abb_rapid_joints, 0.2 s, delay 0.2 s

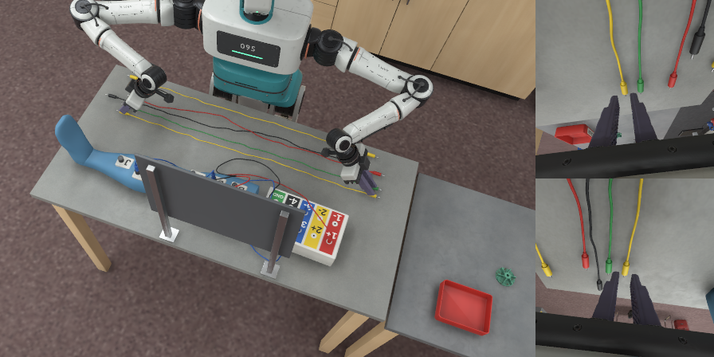R joints 98 68 -112 137 -109 109 -18, 296 -395 46, -3 -54 -84, 100 -6 0, 20. L joints 76 81 -89 125 -128 106 -50, 349 506 47, 4 61 -79, -100 6 0, 20. Torso joints 315. Base. Camera 1198 262 1449, -48 -6 -87, -26 96 8
T_ROB_R: MoveAbsJ [97.5,68.2,-111.8,137.2,-109.0,109.3,-18.0], vmax, fine, tool0;
T_ROB_R: g_MoveTo 19.9;
T_ROB_L: MoveAbsJ [75.8,80.7,-88.9,125.2,-127.8,106.1,-50.0], vmax, fine, tool0;
T_ROB_L: g_MoveTo 19.8;
Set_torso [315.4];
Set_base [0.0,0.0,0.0];

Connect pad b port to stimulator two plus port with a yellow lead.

T_ROB_R: MoveAbsJ [93.5,69.2,-114.4,135.6,-114.9,105.7,-18.6], vmax, fine, tool0;
T_ROB_L: MoveAbsJ [72.2,80.8,-91.0,122.8,-131.2,101.2,-49.0], vmax, fine, tool0;
